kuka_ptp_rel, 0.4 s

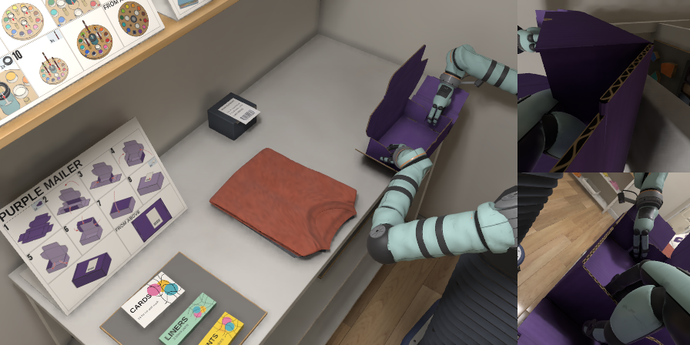R joints 41 46 -19 82 126 -109 -37, 494 -247 41, 0 5 -100, -9 99 5, 16, tips 12 25 104, 18 54 105, 4 54 106. L joints 50 34 -61 107 27 -57 7, 515 0 27, 72 9 -69, -16 99 -4, 0, tips 11 -34 104, 17 -43 105, 1 -45 106. Torso joints 239. Base. Camera -23 1058 1140, 49 -48 -72, -70 -71 0

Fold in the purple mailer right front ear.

R: PTP_REL {A1 2.03, A2 2.25, A3 0.65, A4 2.49, A5 3.91, A6 -2.68, A7 4.89}
R: GRIP(20.2)
R: SET_thumb({thumb_x -0.1, thumb_y -3.4, thumb_z -0.3})
R: SET_index({index_x 0.0, index_y 2.2, index_z 0.1})
R: SET_middle({middle_x -0.7, middle_y 3.1, middle_z -0.5})
L: PTP_REL {A1 -0.08, A2 -0.05, A3 -0.05, A4 -0.13, A5 -0.12, A6 0.14, A7 -0.02}
L: GRIP(0.3)
L: SET_middle({middle_x 0.3, middle_y 1.1, middle_z -1.3})
